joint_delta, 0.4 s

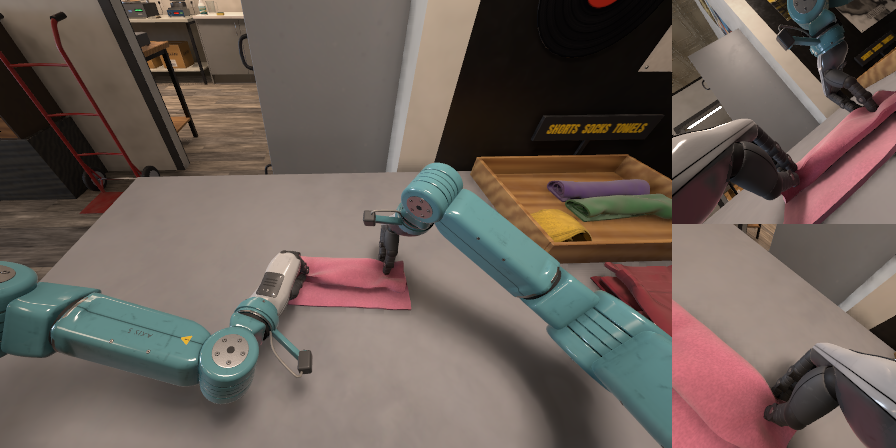R joints 63 23 -49 98 41 -98 54, 543 -106 841, -29 11 -95, 96 -2 -29, 13, tips 16 25 125, 22 50 126, 4 54 127. L joints 81 36 -112 128 -25 -84 108, 503 68 858, 63 -20 -75, -75 11 -66, 0, tips 16 -36 124, 21 -50 125, 6 -48 124. Torso joints 226. Base. Head 0 43. Camera 185 0 1285, 73 0 -68, 0 -100 0

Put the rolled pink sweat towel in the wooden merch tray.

R498501499500499501500487t502532490i497482491m501487494 L502501502504503498497500t501485494i499507495m499497499
